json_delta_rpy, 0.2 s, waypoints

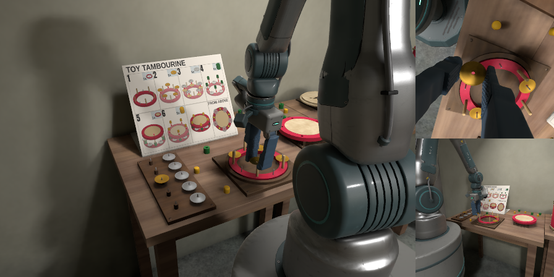R 366 -7 85, 5 3 -100, 96 26 6, 34. Camera -230 273 491, 85 -23 -48, -27 -96 -1

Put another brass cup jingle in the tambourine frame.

{"arm": {"position": {"x": 8.2, "y": -43.4, "z": -6.1}, "rotation": {"roll": -1.1, "pitch": 0.1, "yaw": -3.5}, "grip": 0.34}}
